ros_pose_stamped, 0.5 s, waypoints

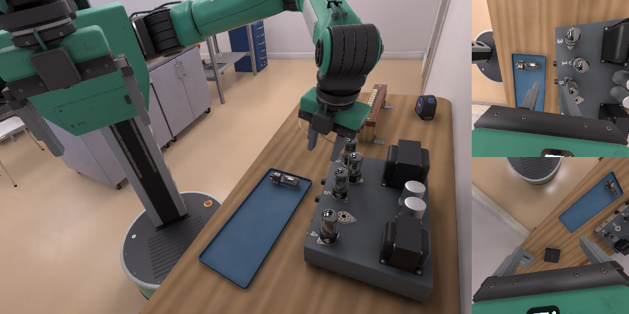R 575 57 353, 0 0 -100, 0 100 0, 110. L 595 421 164, -18 -2 -98, 90 41 -17, 42. Camera 942 134 506, -77 22 -60, 39 90 -18
right_pose: {position: {x: 0.5753, y: 0.0567, z: 0.3528}, orientation: {x: 0.000, y: -1.000, z: 0.001, w: 0.001}}
right_gripper: {position: 0.1100}
left_pose: {position: {x: 0.5950, y: 0.4209, z: 0.1641}, orientation: {x: -0.542, y: -0.835, z: 0.059, w: 0.070}}
left_gripper: {position: 0.0416}

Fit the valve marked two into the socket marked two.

right_pose: {position: {x: 0.5759, y: 0.0568, z: 0.3526}, orientation: {x: 0.000, y: -1.000, z: 0.001, w: 0.001}}
left_pose: {position: {x: 0.5449, y: 0.4066, z: 0.1341}, orientation: {x: -0.184, y: -0.982, z: -0.028, w: 0.007}}
